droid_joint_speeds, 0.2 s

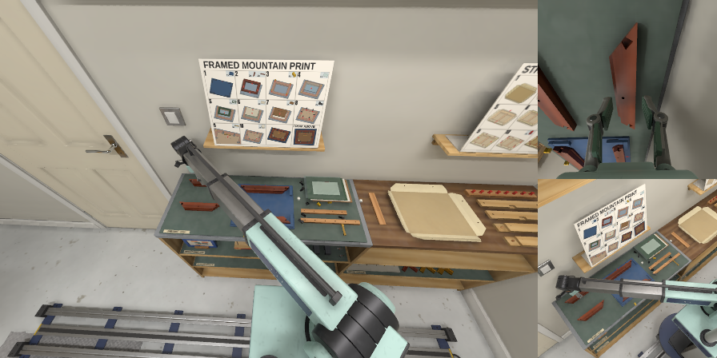R joints -43 86 198 199 -8 -94 -46, 671 543 53, 0 -19 -98, 100 0 0, 47. Torso joints 664. Base. Head 2 50. Camera 32 173 829, 64 3 -77, 4 -100 0

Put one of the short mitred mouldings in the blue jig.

[0.00, -0.06, 0.004, 0.004, 0.00, 0.05, 0.01, 0.51, 0.000, 0.000, 0.000, 0.00, 0.00, 0.00]
